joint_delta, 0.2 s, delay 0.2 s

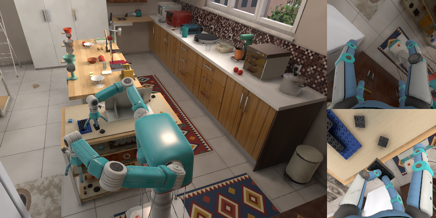R joints 58 109 -59 112 -76 78 98, 362 -507 141, 1 0 -100, -21 98 -1, 7, tips 0 -10 123, 85 0 117, 0 11 124, -85 0 116. L joints 117 32 -83 74 -65 92 -24, 483 33 268, 0 1 -100, 0 -100 -1, 126, tips 0 73 123, 73 0 123, 0 -73 123, -73 0 123. Torso joints 341. Base. Camera 381 901 1202, -31 -77 -56, -94 35 4

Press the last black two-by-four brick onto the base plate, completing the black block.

R496481499426500513462493t500504498i499500500m500493497r500500500 L500499500499500500500500 B500500500
